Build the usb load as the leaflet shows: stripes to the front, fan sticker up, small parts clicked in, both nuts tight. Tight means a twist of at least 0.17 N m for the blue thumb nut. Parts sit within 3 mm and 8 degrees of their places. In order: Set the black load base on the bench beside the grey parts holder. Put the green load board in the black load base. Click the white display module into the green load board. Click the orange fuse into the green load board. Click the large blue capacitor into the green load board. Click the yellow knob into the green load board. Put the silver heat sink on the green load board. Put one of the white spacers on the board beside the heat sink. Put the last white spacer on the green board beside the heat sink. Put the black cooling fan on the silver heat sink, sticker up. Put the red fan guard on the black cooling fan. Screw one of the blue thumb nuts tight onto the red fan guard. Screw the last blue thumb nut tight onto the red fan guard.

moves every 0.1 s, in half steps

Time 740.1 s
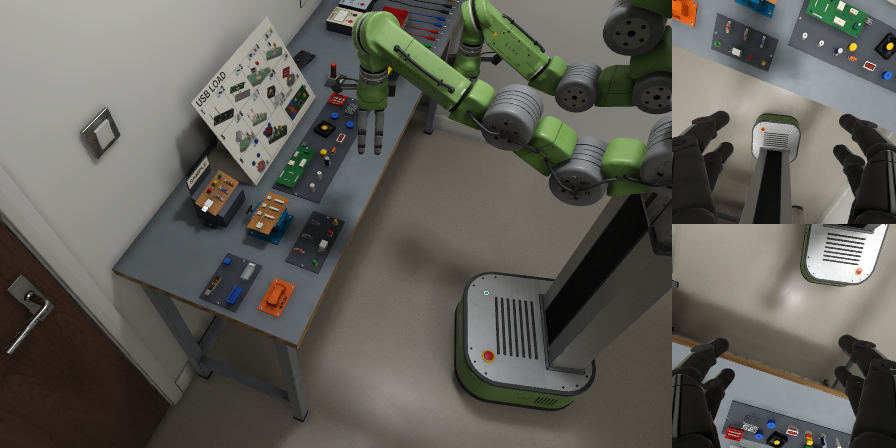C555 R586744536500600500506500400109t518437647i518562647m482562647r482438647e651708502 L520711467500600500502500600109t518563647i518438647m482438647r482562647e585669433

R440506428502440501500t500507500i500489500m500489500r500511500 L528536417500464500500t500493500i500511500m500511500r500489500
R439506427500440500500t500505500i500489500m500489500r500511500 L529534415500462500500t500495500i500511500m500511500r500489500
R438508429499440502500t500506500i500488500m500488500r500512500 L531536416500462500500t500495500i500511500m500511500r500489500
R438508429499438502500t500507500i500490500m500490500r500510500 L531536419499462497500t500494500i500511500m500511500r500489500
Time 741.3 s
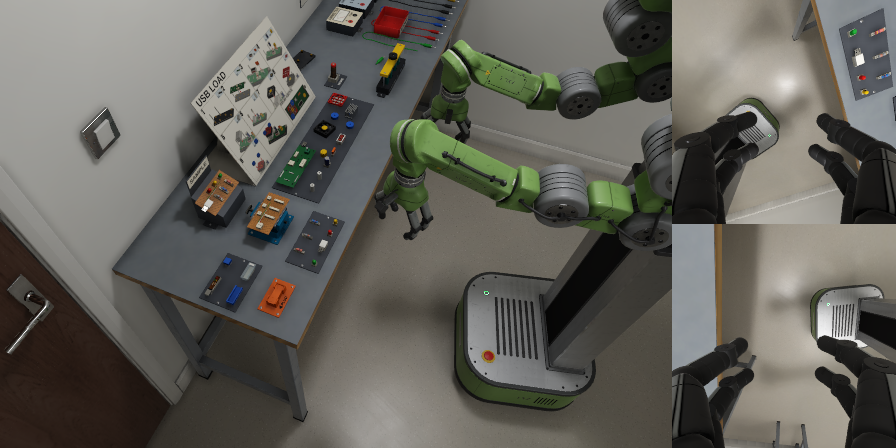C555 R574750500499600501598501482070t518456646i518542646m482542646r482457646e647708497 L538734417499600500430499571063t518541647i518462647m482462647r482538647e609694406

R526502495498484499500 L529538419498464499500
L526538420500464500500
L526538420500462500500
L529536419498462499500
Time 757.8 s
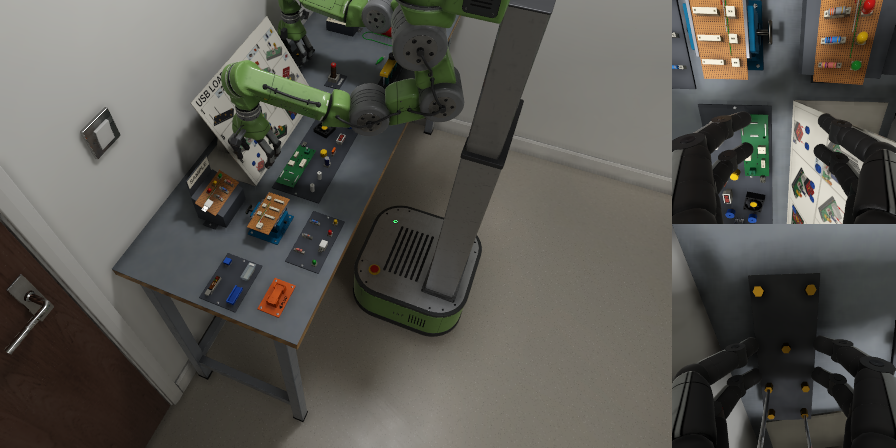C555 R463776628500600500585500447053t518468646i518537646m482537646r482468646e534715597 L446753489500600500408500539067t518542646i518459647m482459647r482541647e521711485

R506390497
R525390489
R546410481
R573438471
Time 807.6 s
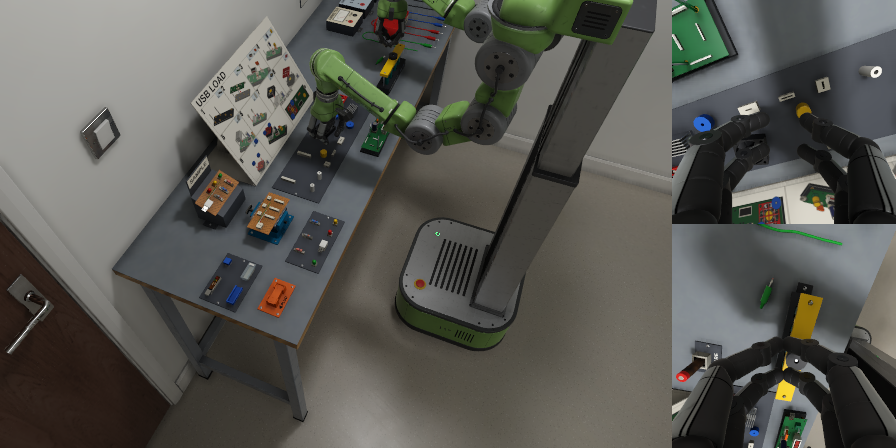C555 R544753617500600500599500484000t518493646i518506646m482505646r482492646e605708574 L493769525498600503431501427029t519523646i518477646m482477647r482523646e559727486

L458514477501536503500
L481506489501518503500
L496502495
hold
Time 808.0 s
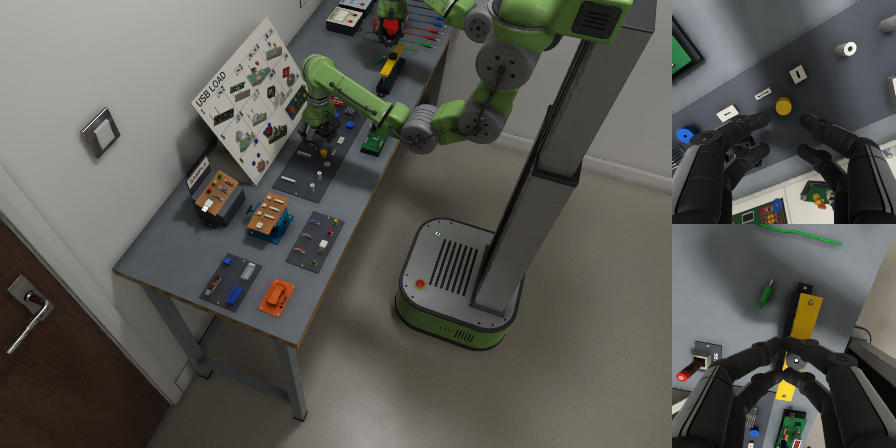C555 R544753617500600500599500484000t518493646i518506646m482505646r482492646e605708574 L487772523497600504420500440029t519523646i518477646m482477647r482523646e556727485

hold
Ri500496499 L503510499
L502522501
L502536501
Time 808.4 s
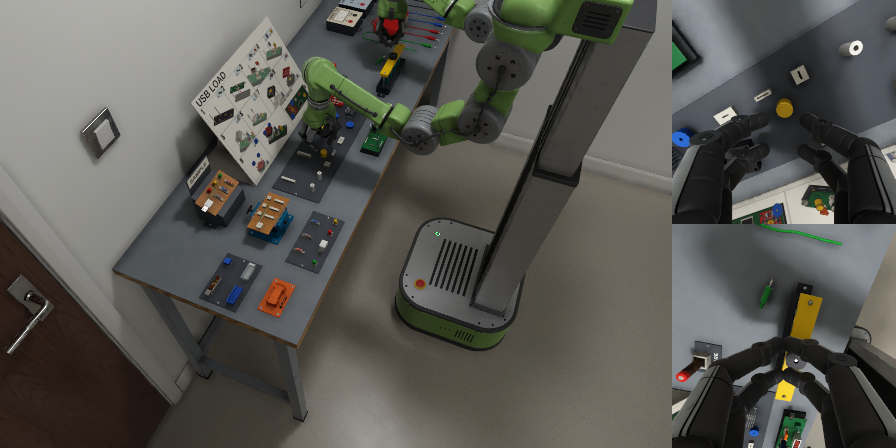C555 R544753617500600500599500484000t518493646i518506646m482505646r482492646e605708574 L487775523497600504420500440029t519523646i518477646m482477647r482523646e556727485

L503540499
L503536499
L503524499
hold
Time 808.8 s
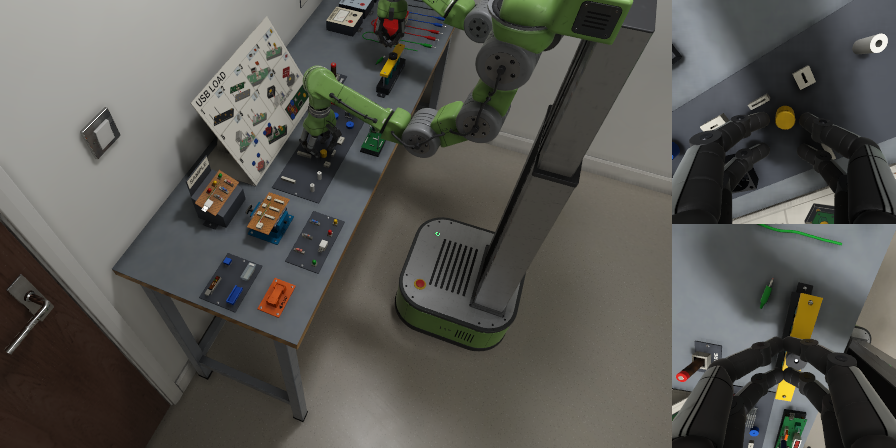C555 R544753617500600500599500484000t518493646i518506646m482505646r482492646e605708574 L487781523497600504420500440029t519523646i518477646m482477647r482523646e557729485

L503502499
hold
Lt500498500i500502500m500503500r500498500
Lt500495500i500504500m500505500r500496500
Li500504500m500505500
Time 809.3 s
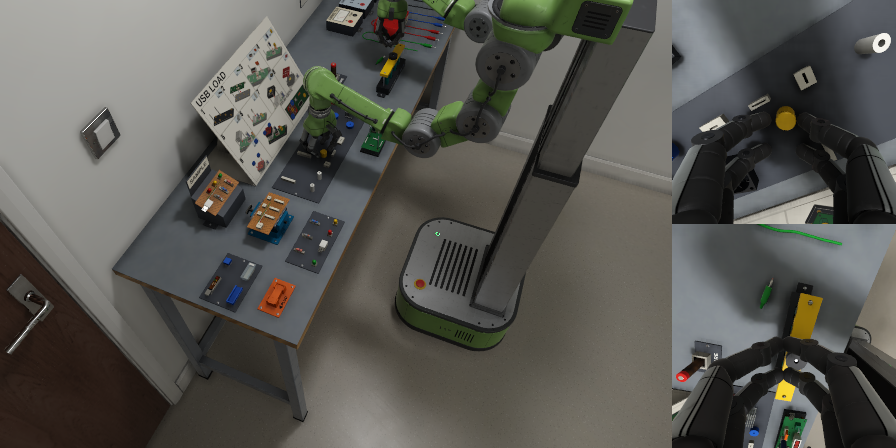C555 R544753617500600500599500484000t518493646i518506646m482505646r482492646e605708574 L487781523497600504420500440026t519520646i518479646m482479647r482521646e557730485

Lt500495500i500504500m500505500r500496500
Lt500495500i500504500m500505500r500496500
Li500504500m500505500r500496500
Lt499500500i500499500m500505500r500496500
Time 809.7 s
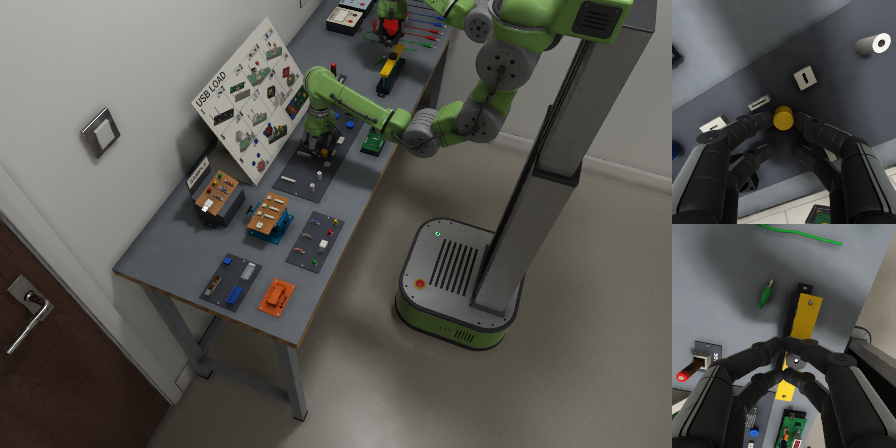C555 R544753617500600500599500484000t518493646i518506646m482505646r482492646e605708574 L487781523497600504420500440017t519515647i518482647m482486647r482516646e557730485

Lt500501500m500505500r500496500
L501500498m500505500r500496500
Lm500505500r500496500
Lm500506500r500496500
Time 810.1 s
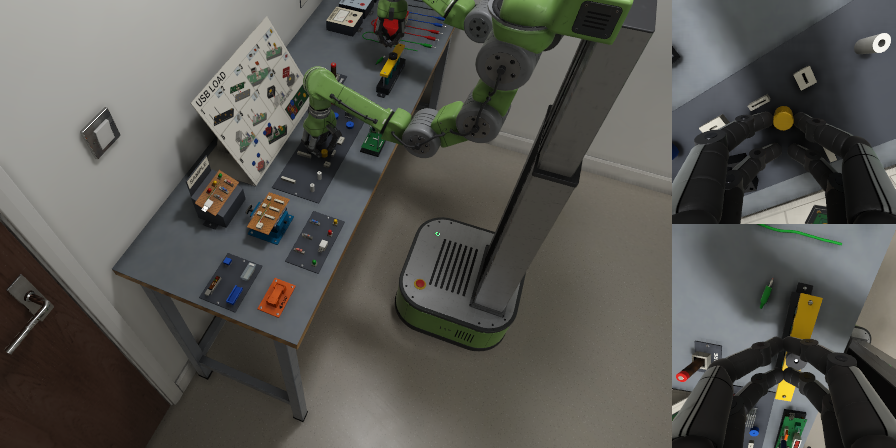C555 R544753617500600500599500484000t518493646i518506646m482505646r482492646e605708574 L487781523497600504420500440019t519516647i518481647m482491647r482511646e557730485

Lm500505500r500496500
Lr500496500
Lr500496500
Lr500495500
Lt500495499i500506499m500507497r500495498
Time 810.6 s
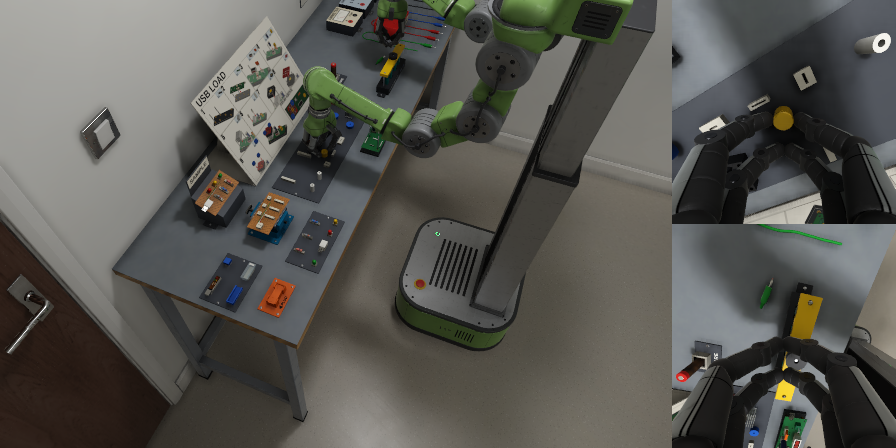C555 R544753617500600500599500484000t518493646i518506646m482505646r482492646e605708574 L487781523497600504420500440019t519516647i518481647m482494647r482508647e557730485

Lt500497500i500502500m500502499r500497500
Lt500499500i500501500r500498499
Lt500496498i500507497m500509496r500492496
Lt500491496i500513495m500515493r500485493
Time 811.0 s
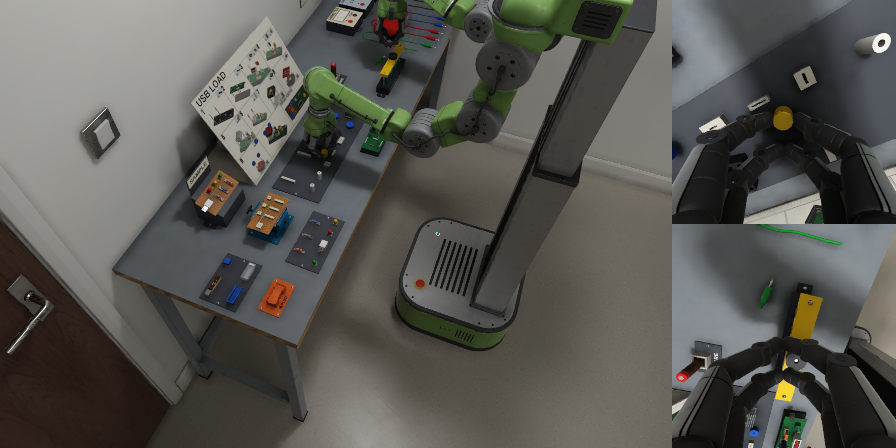C555 R544753617500600500599500484000t518493646i518506646m482505646r482492646e605708574 L487781523497600504420500440016t519515647i518482646m482494647r482507647e557730485

Lt500489495i500517493m500519490r500482491
Li500516494
hold
hold
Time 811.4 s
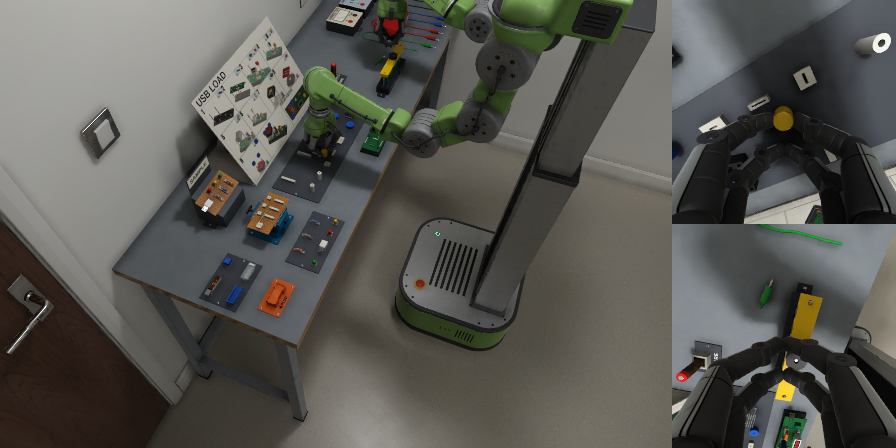C555 R544753617500600500599500484000t518493646i518506646m482505646r482492646e605708574 L487781523497600504420500440014t519514646i518484646m482495647r482506646e557730485

Ri500497498 L501484498
L501464498
L501432498
L504412500
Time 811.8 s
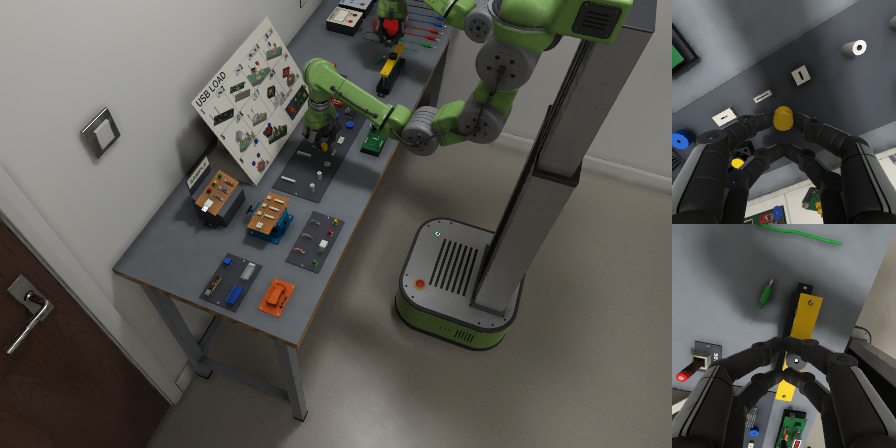C555 R544753617500600500599500484000t518493646i518506646m482505646r482492646e605708574 L487772523497600504420500440014t519514646i518484646m482495647r482506646e556728485

L513412505500504500500
L525432512500510500500
L540462523500522500500
L554486534498532499500
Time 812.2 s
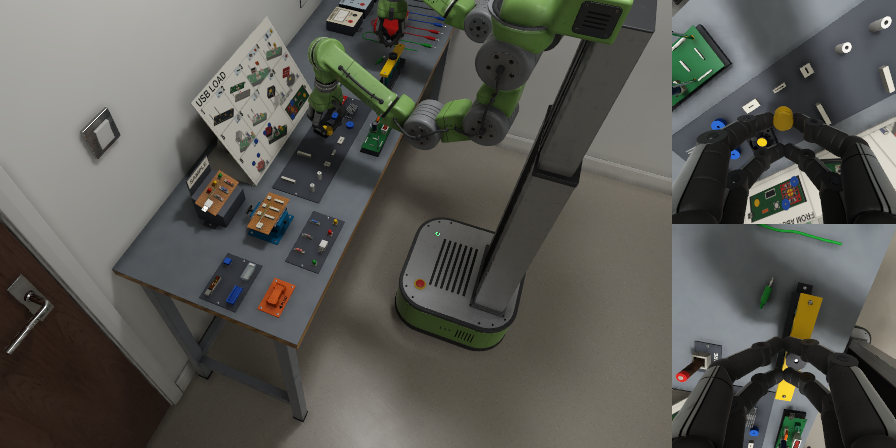C555 R544753617500600500599500484000t518493646i518506646m482505646r482492646e605708574 L493761526497600505414500448014t519514646i518484646m482495647r482506646e557724486

L566502538498538499500
L569508540500538500500
L571510541501538498500
L571510541501538498500
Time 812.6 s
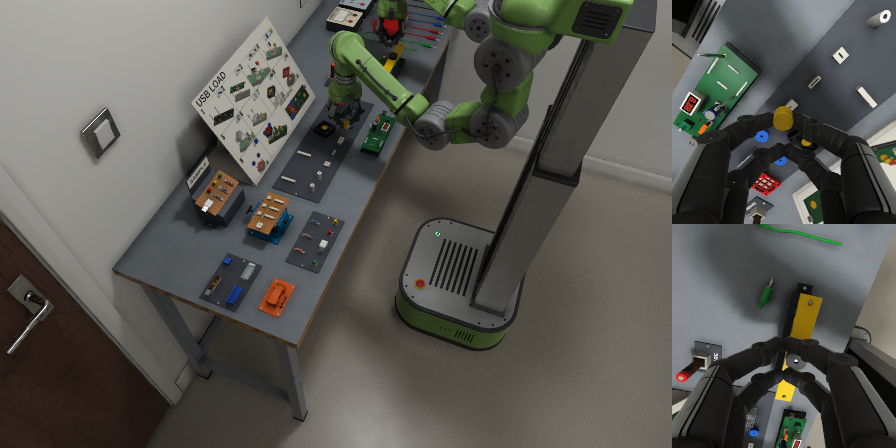C555 R544753617500600500599500484000t518493646i518506646m482505646r482492646e605708574 L507762535498600505404500473014t519514646i518484646m482495647r482506646e565725487

L571508541501538498500
L571508541500538500500
Ri500496499 L571510541500538500500
L571510541501538498500
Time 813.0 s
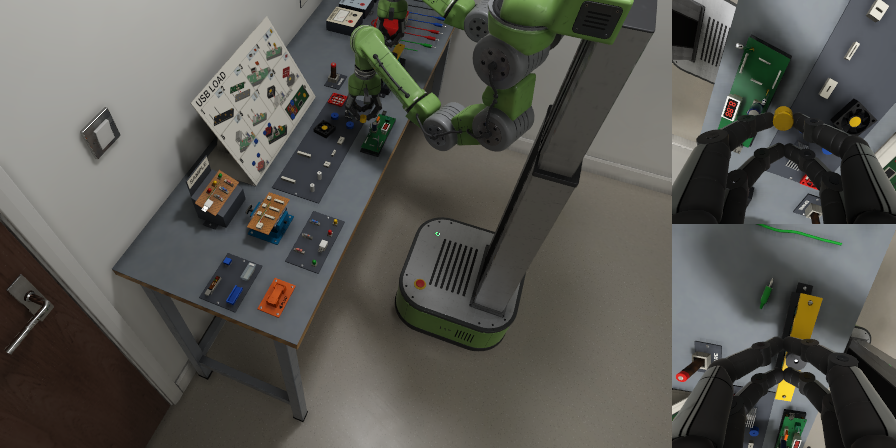C555 R544753617500600500599500484000t518493646i518506646m482505646r482492646e605708574 L521764544499600505400499500014t519514646i518484646m482495647r482506646e571726487

L571510541501538498500
L568508542501538498500
L568508542500538500500
L567508539500536500500
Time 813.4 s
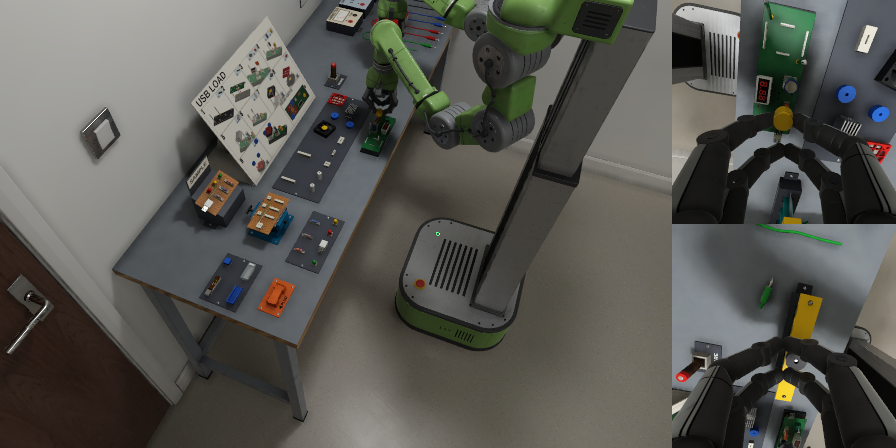C555 R544753617500600500599500484000t518493646i518506646m482505646r482492646e605708574 L534766552501600504403500523014t519514646i518484646m482495647r482506646e575727488

L556506531501530498500
L541506522501522498500
L522502510
L508500502
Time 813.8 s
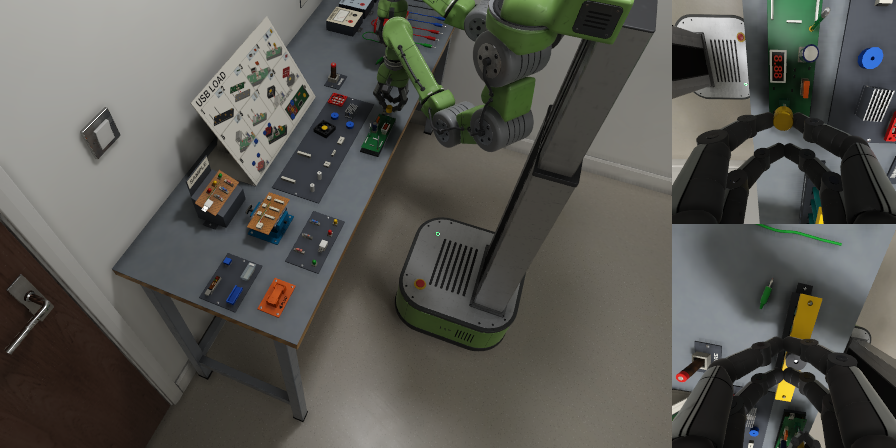C555 R544753617500600500599500484000t518493646i518506646m482505646r482492646e605708574 L542767557502600504408500539014t519514646i518484646m482495647r482506646e577727489

hold
hold
L499512497
L500526500
L500530500
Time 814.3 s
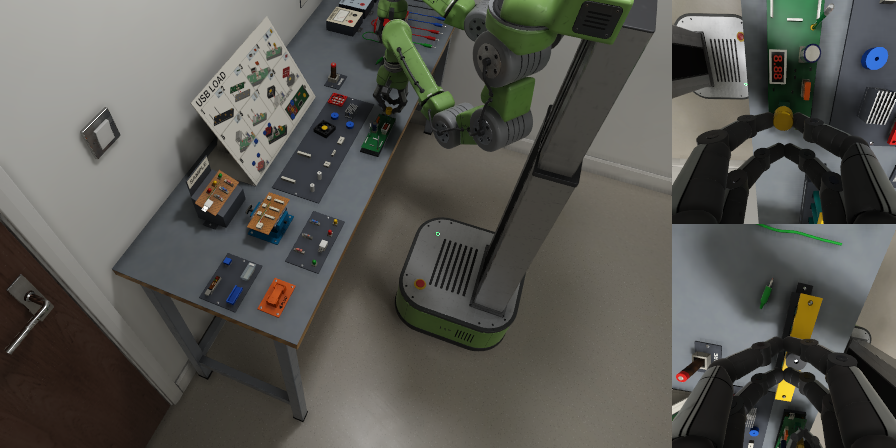C555 R544753617500600500599500484000t518493646i518506646m482505646r482492646e605708574 L542770557502600504408500538014t519514646i518484646m482495647r482506646e577728489

L500524500
L499518497
L498514499
Lt500492497i500513496m500515493r500485493
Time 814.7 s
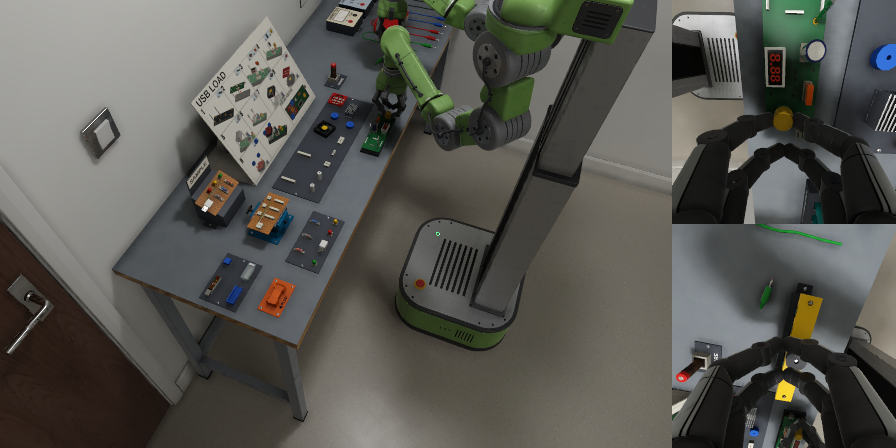C555 R544753617500600500599500484000t518493646i518506646m482505646r482492646e605708574 L542774558502600504408500538014t519514646i518484646m482495647r482506646e577730489

L501502498t500495499i500508498m500510496r500490496
Lt500496499i500506498m500509496r500492497
hold
Lt500497498i500505498m500507497r500493497
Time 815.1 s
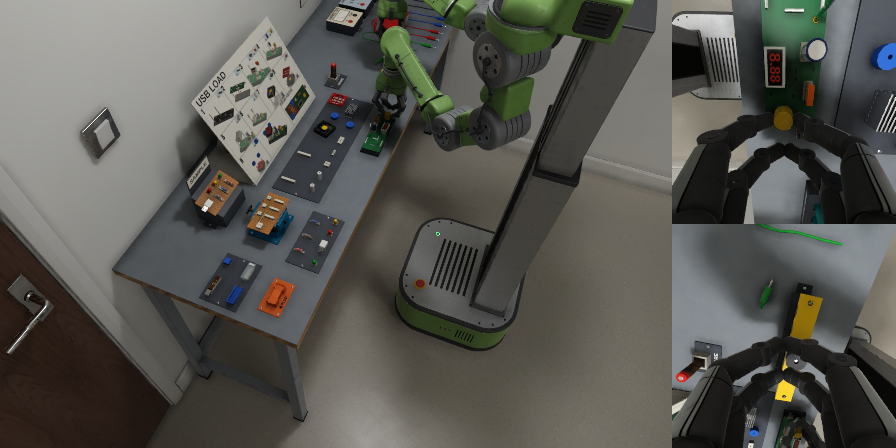C555 R544753617500600500599500484000t518493646i518506646m482505646r482492646e605708574 L542775558502600504408500538015t519514647i518483646m482495647r482507647e577730489

Lt500499499i500502499m500502499r500498499
Lt500501500i500499500m500499500r500501500
Lt500501500m500499500
Lt500502500i500498500m500498500r500502500
Lt500502500i500498500m500498500r500502500
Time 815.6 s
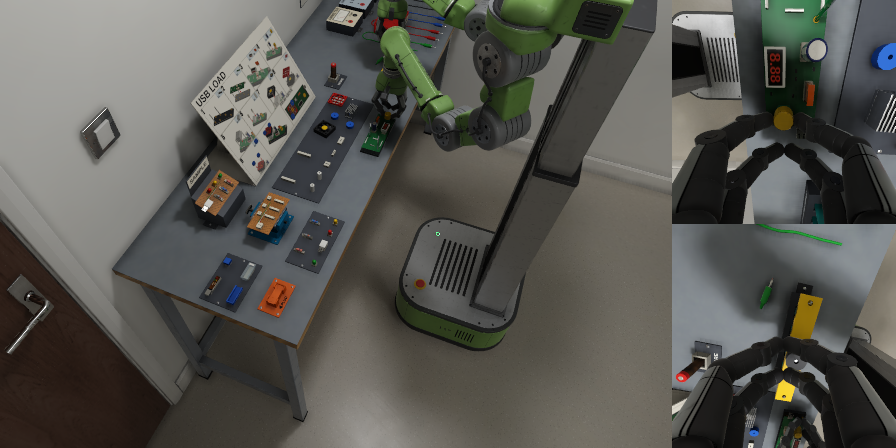C555 R544753617500600500599500484000t518493646i518506646m482505646r482492646e605708574 L542775558502600504408500538019t519516646i518482646m482493647r482508647e577730489

Lt500505500i500494500m500493499r500507499
Lt500505500i500494500m500487499r500512499
Lt500503500i500497500
Li500500501r500507500
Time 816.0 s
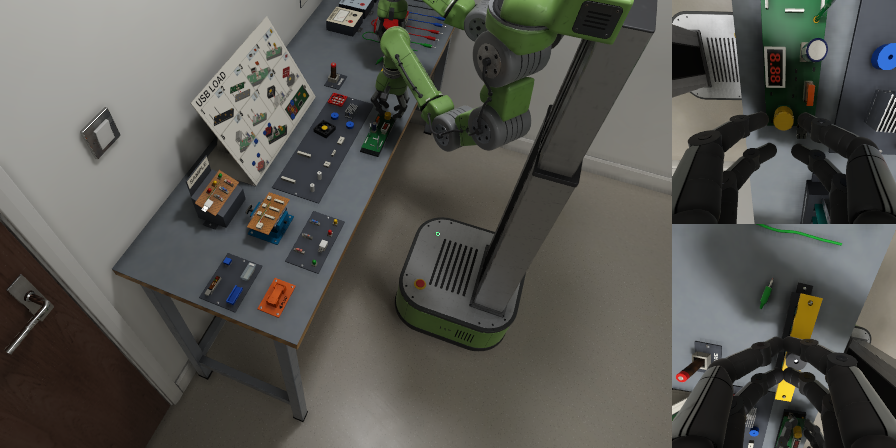C555 R544753617500600500599500484000t518493646i518506646m482505646r482492646e605708574 L542775558502600504408500538029t519521646i518476646m482483646r482518646e577730489

L501498498i500503500
L501490498i500503500
L501482498
L501478498
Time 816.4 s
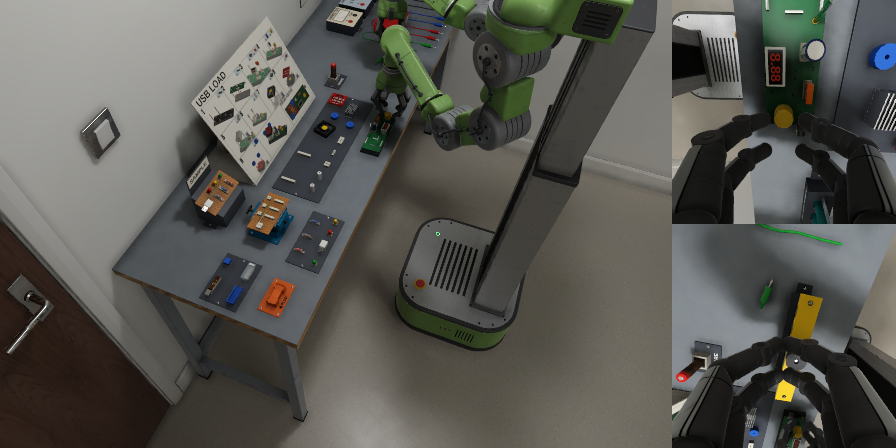C555 R544753617500600500599500484000t518493646i518506646m482505646r482492646e605708574 L542773558502600504408500539027t519521647i518479647m482480646r482521646e577729489

L501478498
L501486498
hold
hold
Lt500497500i500503500m500502500r500498500
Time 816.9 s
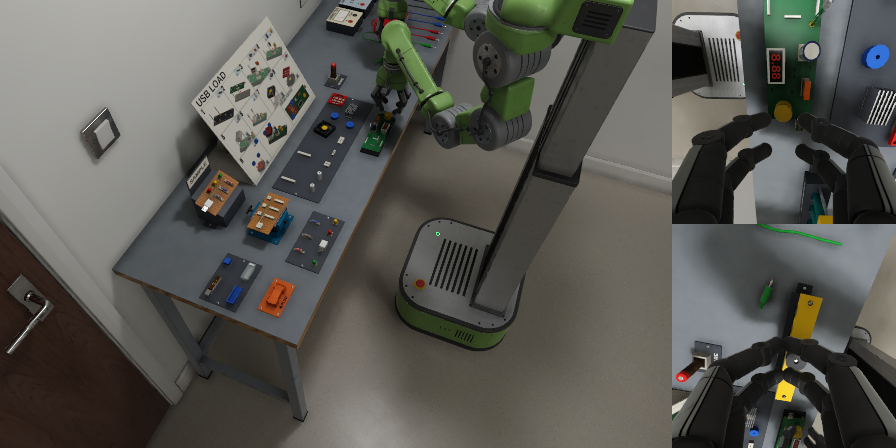C555 R544753617500600500599500484000t518493646i518506646m482505646r482492646e605708574 L542770558502600504408500538026t519521647i518479647m482480646r482521646e577728490

Lt500495500i500505500m500505500r500496500
hold
Lt500495500i500505500m500505500r500496500
Lt500495500i500505500m500505500r500496500
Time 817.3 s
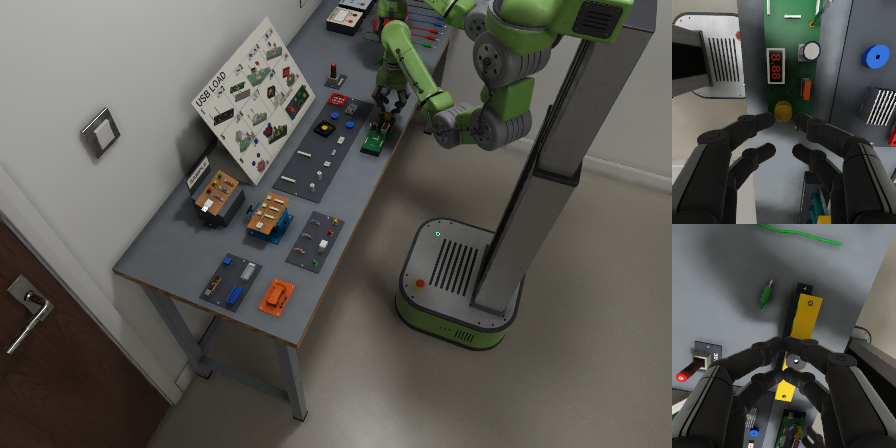C555 R544753617500600500599500484000t518493646i518506646m482505646r482492646e605708574 L542770558502600504408500538017t519517646i518483647m482484646r482517646e577728490

Lt500495500i500505500m500505500r500496500
Lt500495500i500505500m500505500r500496500
Lt500495500i500505500m500505500r500496500
Lt500495500i500505500m500505500r500496500
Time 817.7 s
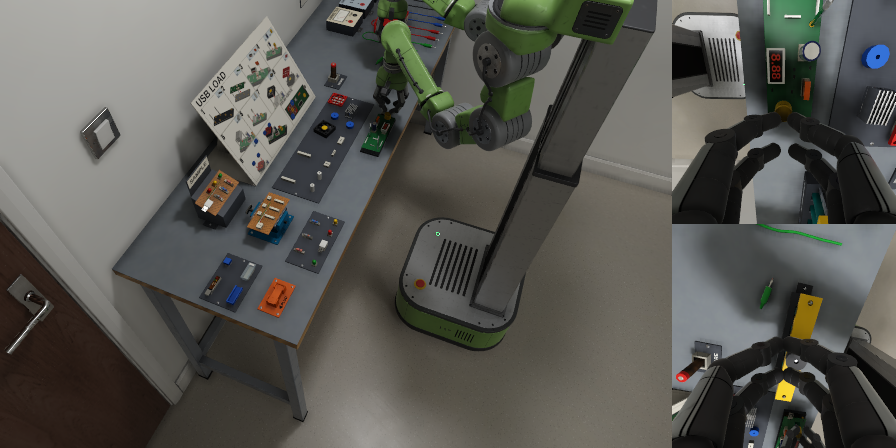C555 R544753617500600500599500484000t518493646i518506646m482505646r482492646e605708574 L542771558502600504408500538004t519510647i518490647m482490647r482512646e577728490

Lt500495500i500505500m500505500r500496500
Lt500496500i500505500m500505500r500496500
L502508497r500496500
L502516497m500502500r500495500
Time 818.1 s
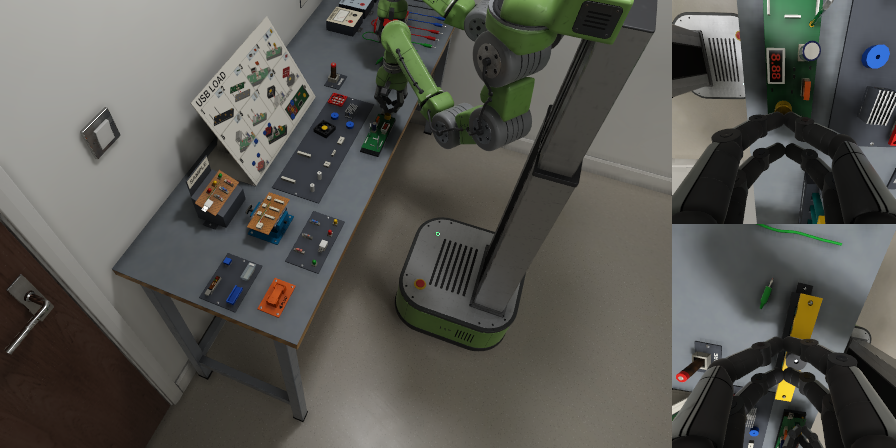C555 R544753617500600500599500484000t518493646i518506646m482505646r482492646e605708574 L542771558502600505408500538000t519506647i518493647m482494647r482509647e577728490

L500524496t500496498i500505498m500504498r500497498
L500530496t500492496i500509496m500510495r500492496
L500530496t500490495i500510496m500511494r500491495
Lt500490495i500512496m500512494r500489495
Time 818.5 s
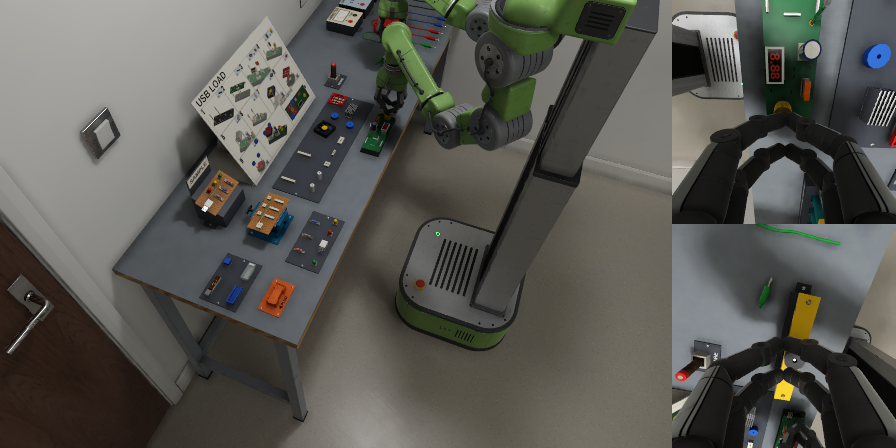C555 R544753617500600500599500484000t518493646i518506646m482505646r482492646e605708574 L542772558501600505408499538000t519507647i518495645m482496646r482507646e576729490

Lt500489496i500513496m500513494r500488495
Lt500488495i500514495m500514493r500487494
Li500515494m500515492r500486493
L501518494t500487494i500517494m500516492r500485493
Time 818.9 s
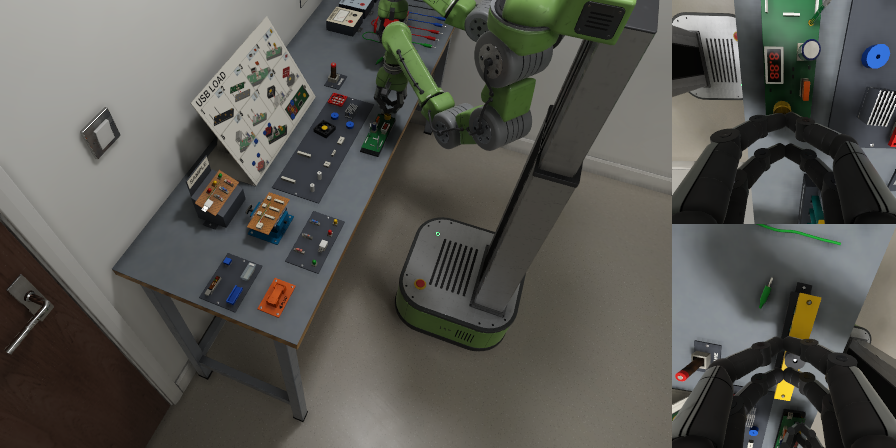C555 R544753617500600500599500484000t518493646i518506646m482505646r482492646e605708574 L542772558501600504408499538000t519506646i518495645m482496646r482507646e576729490

L501510494t499486494i500518493m500517491r500483492
L501500494t499485493i500519492m500518490r500482491
L501492494i500519491m500519490
L500480496
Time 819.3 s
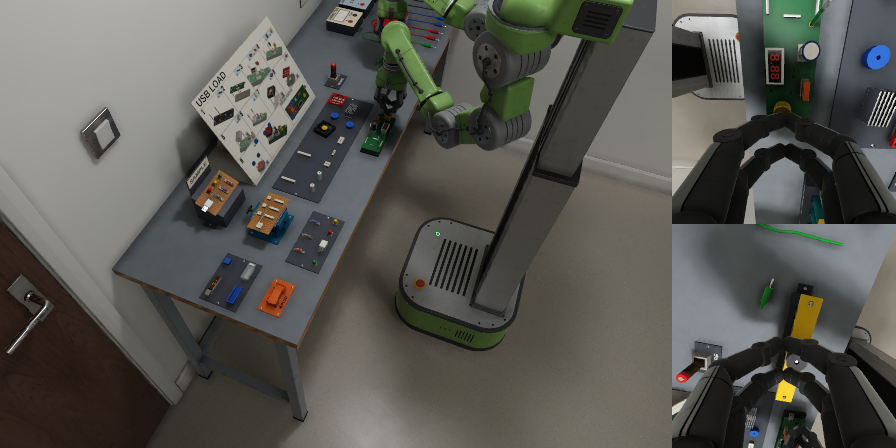C555 R544753617500600500599500484000t518493646i518506646m482505646r482492646e605708574 L542771558502600504408500538000t518506647i518496646m482496646r482507646e576728490

L498470499m500518490
L489466503500502500500t500493495i500510494m500509494r500491494
L477470507t500508499i500492499m500491499r500506499
L465482512499502502500t500518500i500480501m500479501r500518501
